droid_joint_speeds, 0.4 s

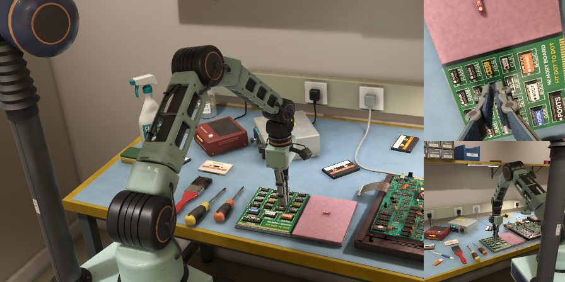R joints -15 50 -14 85 15 47 70, 592 56 861, 0 0 -100, -96 -27 0, 7. Torso joints 378. Base. Camera -585 -769 1815, 65 60 -46, 63 -77 -10

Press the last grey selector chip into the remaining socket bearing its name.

[-0.01, -0.10, -0.02, 0.05, -0.02, 0.04, 0.01, 1.00, 0.002, 0.000, 0.000, 0.000]
